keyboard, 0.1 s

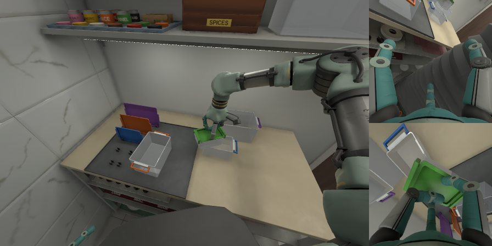R 137 453 447, 0 100 0, -97 0 -25, 42, tips 0 21 119, 27 19 145, -27 19 145. L -241 527 36, 69 32 64, 44 -90 -2, 142, tips 0 82 147, 71 -41 147, -71 -41 147. Base. Camera 639, 0 67 74, 100 0 0

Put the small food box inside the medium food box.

R> d11 f5 w4 e4 z31
